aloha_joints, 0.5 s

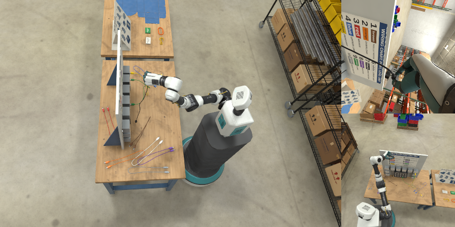R joints 108 -12 43 -49 -94 -45, 587 -272 755, 8 -89 -46, 100 8 1, 3, tips 15 33 124, 16 58 126, 7 45 63, -10 43 56, -22 42 51. Torso joints 359. Base. Camera 824 570 1968, -22 -41 -88, -96 27 12
[1.878, -0.203, 0.757, -0.859, -1.645, -0.789, 0.03, 0.015, 0.033, 0.124, 0.016, 0.058, 0.126, 0.007, 0.045, 0.063, -0.010, 0.043, 0.056, -0.022, 0.042, 0.051, 0.359, 0.000, 0.000, 0.000]

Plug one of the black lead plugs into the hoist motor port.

[1.721, -0.167, 1.152, -1.084, -1.833, -0.973, 0.00, 0.017, 0.048, 0.119, 0.019, 0.043, 0.120, 0.007, 0.045, 0.063, -0.010, 0.042, 0.056, -0.021, 0.041, 0.052, 0.359, 0.000, 0.000, 0.000]
